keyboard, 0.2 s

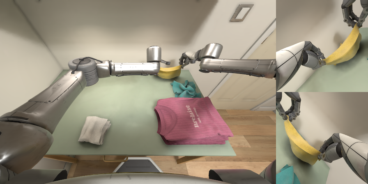R 337 421 630, 0 97 24, -31 -23 92, 0, tips 18 46 134, 24 63 133, 9 60 138, -11 56 131. L 124 426 622, 0 97 24, -25 23 -94, 0, tips 19 -52 133, 25 -68 135, 6 -68 135, -11 -65 132. Base. Head 0 49. Camera 1328, 0 76 66, 100 0 0

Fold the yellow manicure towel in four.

R> r10 s1 i1 thumb 0 0 1 L> r10 w1 i1
